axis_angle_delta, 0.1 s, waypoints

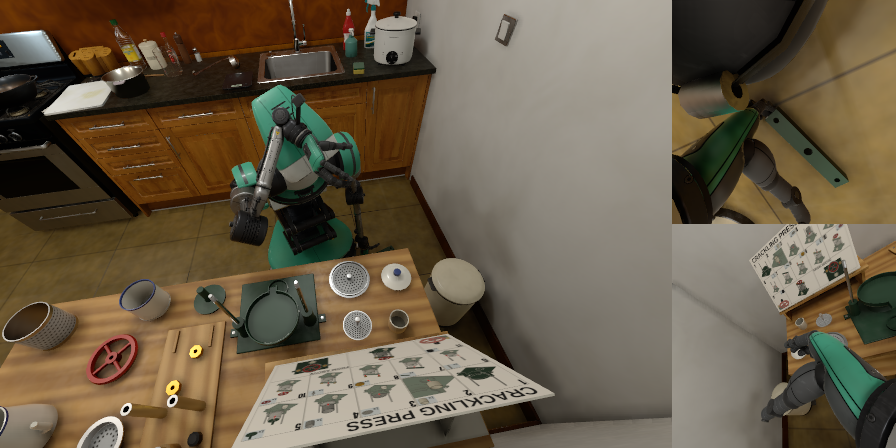R 451 73 1102, 37 86 -37, 84 -47 -27, 96, tips 15 -12 123, 21 106 124, 4 106 125, -13 107 122, -28 104 102. L 207 371 70, 13 77 -62, -1 63 78, 96, tips 15 36 106, 21 -130 106, 4 -131 108, -12 -130 104, -31 -125 83. Base. Camera 982 -204 1566, -58 24 -78, 45 89 -5

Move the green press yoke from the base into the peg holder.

right position: 0.0 0.0 0.0; rotation: 0.92 -0.25 0.30 0.2
left position: 0.0 0.1 0.1; rotation: 0.95 0.11 -0.28 0.2; thumb: 0.0 0.0 0.0; index: 0.0 0.2 0.2; middle: 0.0 0.0 0.0; ring: 0.0 0.0 0.0; little: 0.0 0.0 0.0
base: -1.0 1.4 -0.1
